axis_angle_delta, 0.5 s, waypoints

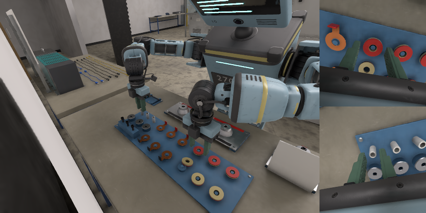R 523 -262 929, -1 -1 -100, 2 100 -1, 26. L 536 83 916, -1 0 -100, 2 100 0, 48. Base. Camera 882 293 1347, -55 -64 -54, -72 69 -7

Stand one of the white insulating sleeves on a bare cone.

right position: 0.0 0.0 -1.3; rotation: -0.14 -0.97 0.22 0.1
left position: 0.0 0.0 -0.8; rotation: -0.54 -0.83 -0.15 0.1
base: 0.0 0.0 0.0
